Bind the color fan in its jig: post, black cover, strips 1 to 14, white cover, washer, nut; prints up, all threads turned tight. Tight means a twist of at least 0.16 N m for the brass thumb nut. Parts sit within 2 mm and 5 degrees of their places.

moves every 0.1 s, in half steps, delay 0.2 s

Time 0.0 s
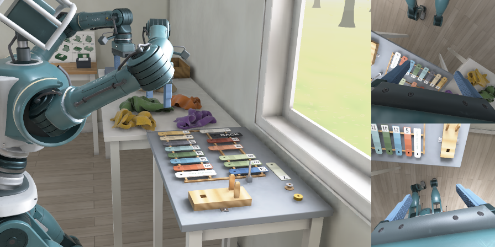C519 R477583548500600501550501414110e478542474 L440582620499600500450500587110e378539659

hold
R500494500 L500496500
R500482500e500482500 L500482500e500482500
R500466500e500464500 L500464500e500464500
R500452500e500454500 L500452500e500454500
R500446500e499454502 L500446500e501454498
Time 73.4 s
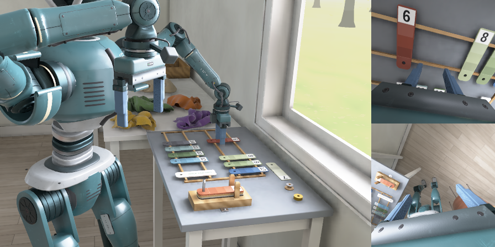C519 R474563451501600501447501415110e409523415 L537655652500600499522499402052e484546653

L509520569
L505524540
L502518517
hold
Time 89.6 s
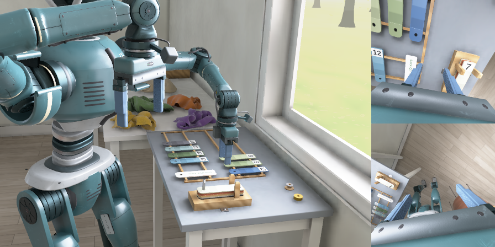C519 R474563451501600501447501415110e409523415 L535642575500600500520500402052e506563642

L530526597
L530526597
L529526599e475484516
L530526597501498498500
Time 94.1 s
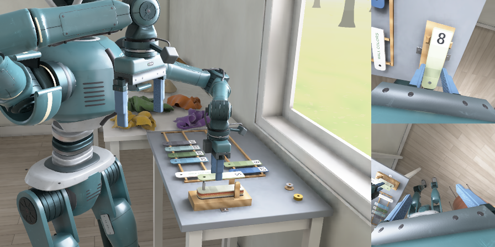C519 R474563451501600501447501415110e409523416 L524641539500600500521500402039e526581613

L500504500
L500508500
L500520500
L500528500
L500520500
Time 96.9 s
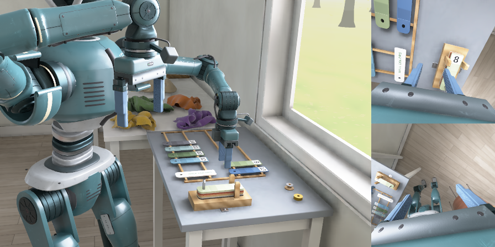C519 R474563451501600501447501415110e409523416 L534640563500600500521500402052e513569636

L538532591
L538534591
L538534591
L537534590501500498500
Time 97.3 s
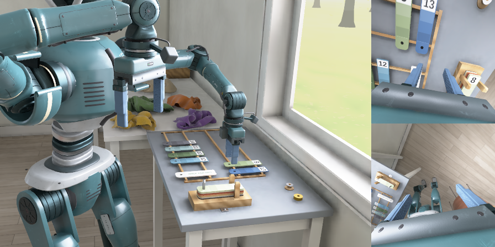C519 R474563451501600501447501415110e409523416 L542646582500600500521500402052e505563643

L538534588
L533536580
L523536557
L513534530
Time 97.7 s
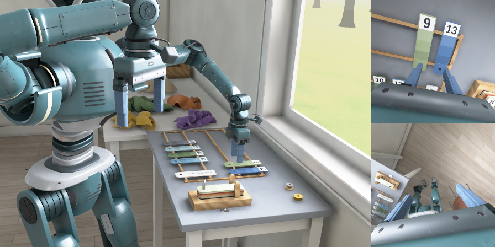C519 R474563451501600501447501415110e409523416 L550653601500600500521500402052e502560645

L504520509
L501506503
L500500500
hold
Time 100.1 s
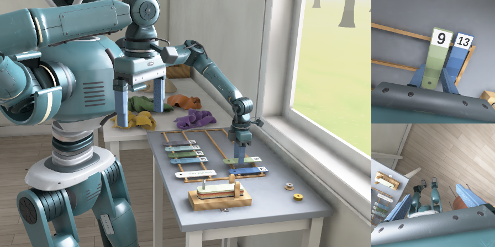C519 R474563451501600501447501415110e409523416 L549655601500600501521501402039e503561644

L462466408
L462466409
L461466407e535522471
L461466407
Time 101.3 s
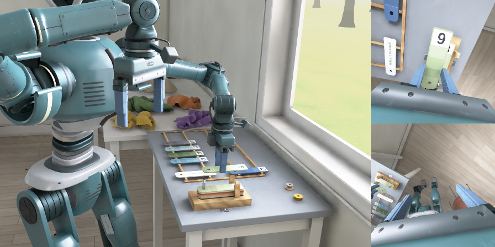C519 R474563451501600501447501415110e409523416 L526639544500600501521501402039e525579617

L493508487
L497508496
L500506500
hold
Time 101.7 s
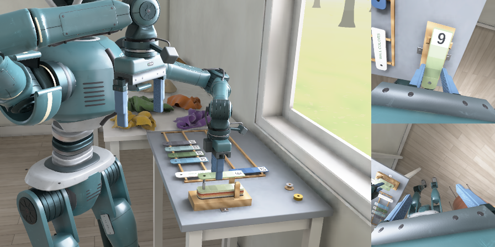C519 R474563451501600501447501415110e409523416 L524641539500600501521501402039e526582613

hold
hold
L500504500
L500510500
L500520500
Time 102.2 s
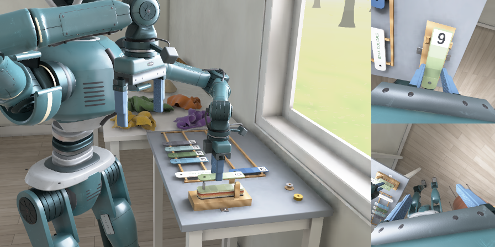C519 R474563451501600501447501415110e409523416 L524641539500600501521501402039e526582613

L500526500
L500520500
hold
hold
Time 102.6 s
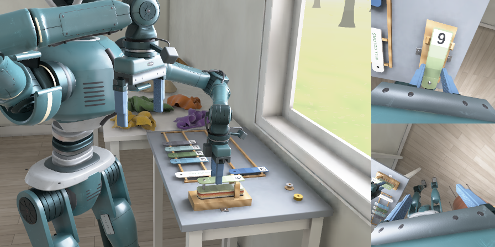C519 R474563451501600501447501415110e409523416 L524646539500600501521501402039e525583613

hold
L500510500
L500520500
L500524500
L500522500498500499513
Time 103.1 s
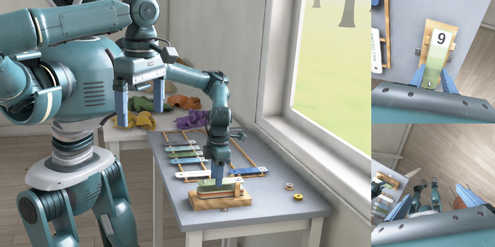C519 R474563451501600501447501415110e409523416 L524647539500600501521501402039e525584613

L500514500
hold
hold
hold
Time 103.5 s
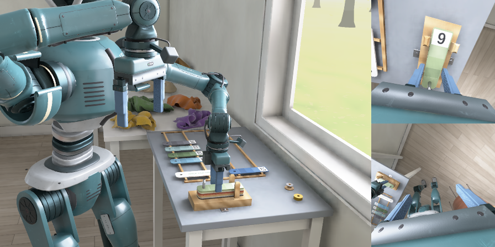C519 R474563451501600501447501415110e409523416 L524651539500600500521500402052e525585613

hold
L498482508
L494468519
L486472549
L476486579
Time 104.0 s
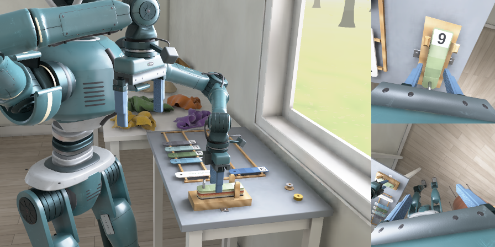C519 R474563451501600501447501415110e409523416 L524649540500600500521500402052e524584615

L471498596
L471504601502498501500
L471508601
L471512601
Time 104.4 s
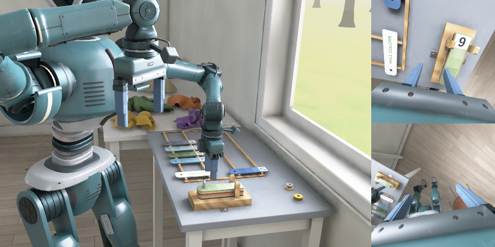C519 R474563451501600501447501415110e409523416 L518646556500600500521500402052e515574632

L469514600500500500500
L469514600
L471514601
L472514599e433426533
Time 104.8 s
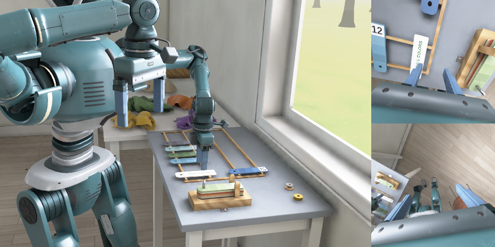C519 R474563451501600501447501415110e409523415 L512649577500600500522500403052e501559646

L471512601e433430524
L471512601
L471514601
L469516600
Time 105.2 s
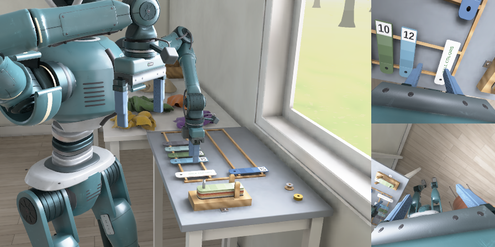C519 R474563451501600501447501415110e409522415 L505651599500600500522500403052e487543651

L470516598500498500500
L472518590
L482524565
L489528535
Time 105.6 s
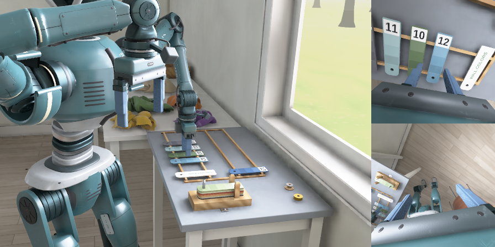C519 R474563451501600501447501415110e409523415 L499655619500600499523500403052e481533651

L497518514
hold
L500500500
hold
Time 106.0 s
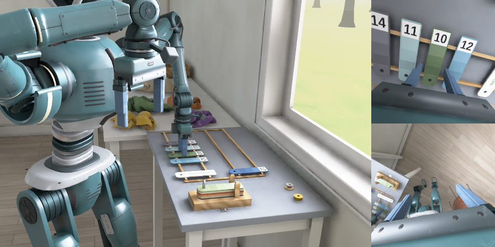C519 R474563451501600501447501415110e409523415 L497659626500600499523499403052e481535651

L501502498
L501510498
L501518498
hold
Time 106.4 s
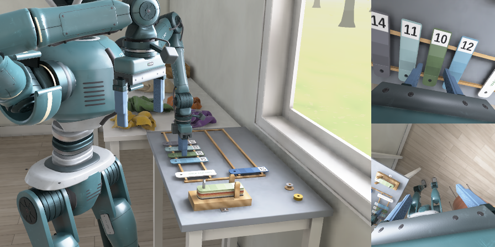C519 R474563451501600501447501415110e409523415 L497660626500600500523500403052e482536651

L500504500
L499500502503500499500
L500500500503500499481
L500502500500500500500
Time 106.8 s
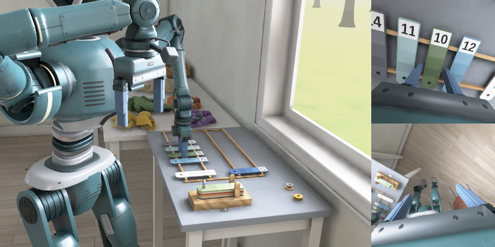C519 R474563451501600501447501415110e409523415 L497662626500600500523500403052e482537651

hold
hold
hold
hold
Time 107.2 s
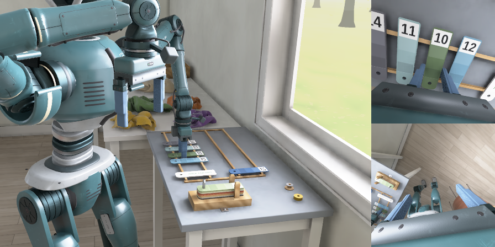C519 R474563451501600501447501415110e409523415 L497662626500600500523500403039e482538651

L500500500500500500493
L500500500500500500504
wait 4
L502482492
L506464481
L515460449
L524466417
L531472400
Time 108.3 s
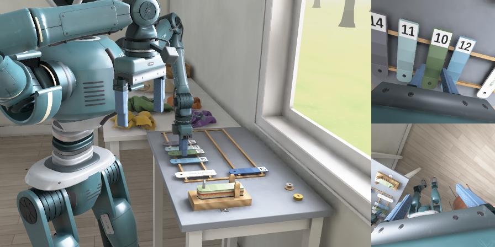C519 R474563451501600501447501415110e409523415 L498657623500600500523500403039e481535651

L532476399
L530476398
L530476398
L531476396
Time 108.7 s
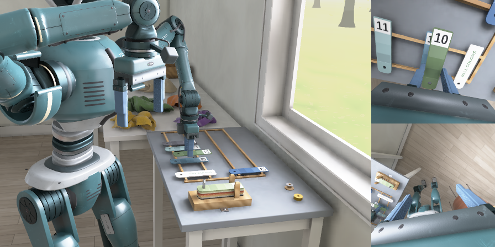C519 R474563451501600501447501415110e409523415 L504651603500600501523501403039e488544651

L530476398500502500500
L530476398
L530476398
L530476398
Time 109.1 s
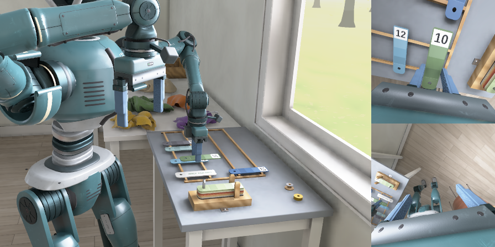C519 R474563451501600501447501415110e409523415 L511646581500600501522501402039e502559645

L530476398
L530480398498502499500
L529484399
L526494409
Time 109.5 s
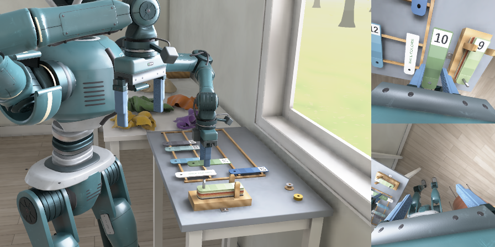C519 R474563451501600501447501415110e409522415 L517641559500600501522501402039e517574630

L523502423
L517506445500500500500
L510508469
L503510486
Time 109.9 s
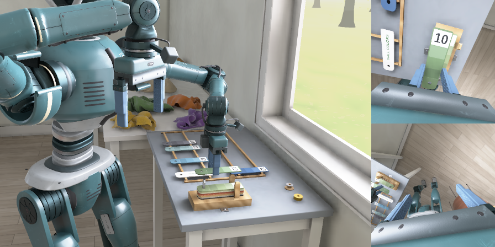C519 R474563451501600501447501415110e409522415 L523640541500600501521501402039e525582615

L500508496
L500506500
hold
hold
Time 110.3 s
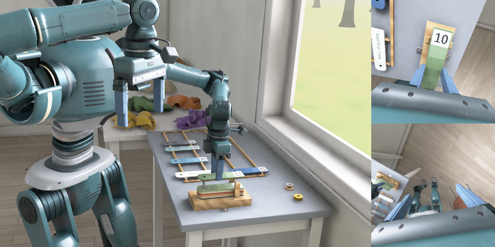C519 R474563451501600501447501415110e409523415 L524641538500600501521501402039e525583613

hold
L500504500
L500508500
L500520500e501500503
L500528500
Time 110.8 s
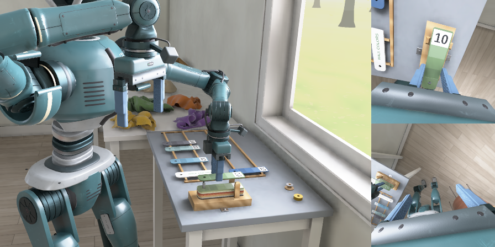C519 R474563451501600501447501415110e409523415 L524642539500600501521501402039e525583613

L500520500
hold
hold
hold
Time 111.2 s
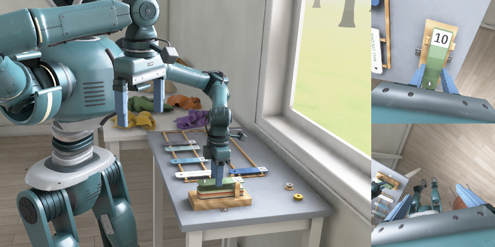C519 R474563451501600501447501415110e409523415 L524646539500600501521501402039e525584613

L500508500
L500516500
L500518500
L500516500500500500513
L500510500
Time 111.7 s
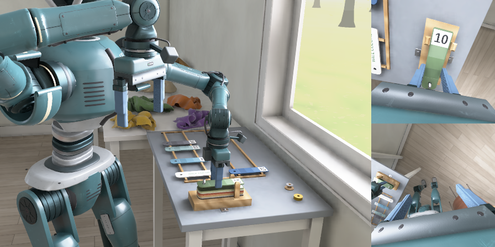C519 R474563451501600501447501415110e409523415 L524648539500600501521501402039e525585613

L500504500
hold
hold
hold
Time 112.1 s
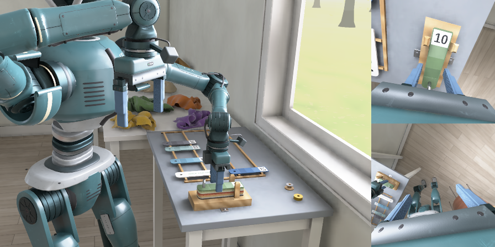C519 R474563451501600501447501415110e409523415 L524650539500600501521501402052e525585613

L498484508
L494468522
L486472554
L476486583
L471498601
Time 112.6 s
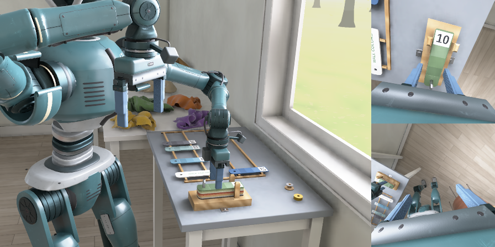C519 R474563451501600501447501415110e409523415 L523646542500600501521501402052e523582618

L471504605
L471508605
L471510605
L471512605
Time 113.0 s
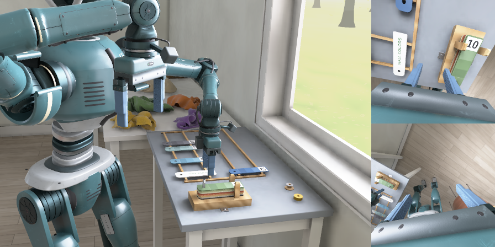C519 R474563451501600501447501415110e409523415 L517646563500600500521500402052e511570637

L471514605
L471514605500500500500
L471512605e428418530
L471512605
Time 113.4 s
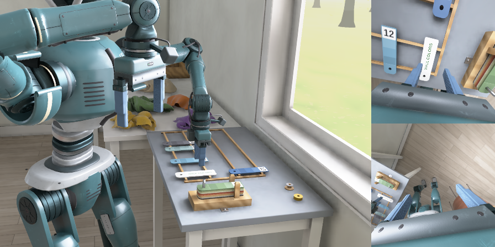C519 R474563451501600501447501415110e409523415 L510648585500600500521500402052e496552649

L471512605
L469514604
L471512605
L471512605
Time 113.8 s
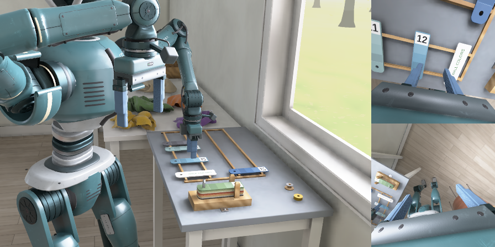C519 R474563451501600501447501415110e409523415 L503651607500600500521500402052e483537651

L471512605
L470516602
L472518594
L481524567
